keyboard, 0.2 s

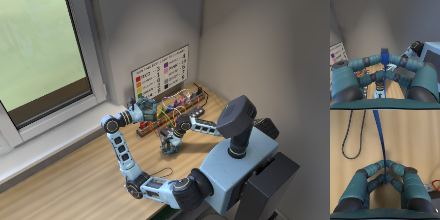R -8 1256 938, -43 88 -20, -57 -9 81, 0, tips 19 -4 131, 19 7 131, -19 8 131, -19 -9 131. L -48 830 872, 87 0 50, 50 0 -87, 10, tips 19 13 108, 19 -13 108, -19 -6 109, -19 7 109. Base. Camera 1294, -1 70 71, 100 2 0

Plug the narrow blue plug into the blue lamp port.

R> z9 thumb 0 -12 2 index 0 13 4 middle 0 12 3 ring 0 -12 3 L> x10
